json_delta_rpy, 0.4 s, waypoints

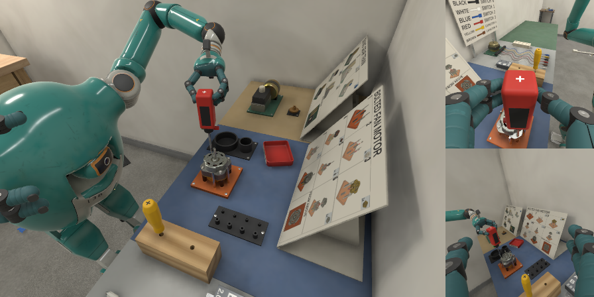R 385 -196 1212, 53 84 -9, 83 -53 -16, 126, tips 0 -75 146, 12 74 147, -12 74 147. L 414 211 1073, 26 -87 -41, -96 -28 -1, 35, tips 0 26 145, 12 -26 146, -12 -26 146. Base. Camera 697 -286 1387, -33 68 -66, 92 39 -6

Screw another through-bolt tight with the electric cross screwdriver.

{"right": {"position": {"x": -0.2, "y": -0.1, "z": -0.2}}, "left": {"position": {"x": 3.8, "y": -0.3, "z": 13.6}, "rotation": {"roll": -0.5, "pitch": 0.1, "yaw": -3.1}, "grip": 0.16, "thumb": {"thumb_x": 0.0, "thumb_y": -32.0, "thumb_z": -15.0}, "index": {"index_x": 0.0, "index_y": 24.8, "index_z": -8.5}, "middle": {"middle_x": 0.0, "middle_y": 26.0, "middle_z": -9.0}}, "base": {"forward": -0.1, "left": -0.1, "turn_left": 0.0}}
